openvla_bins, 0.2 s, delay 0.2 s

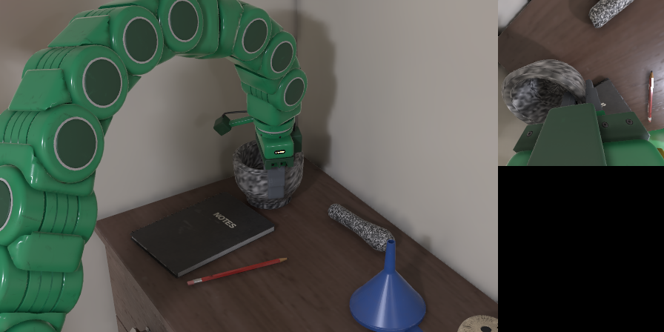R 45 37 1480, 2 81 58, 17 57 -80, 19. Camera 841, -4 -86 -51

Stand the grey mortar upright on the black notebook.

126 115 119 128 128 128 1
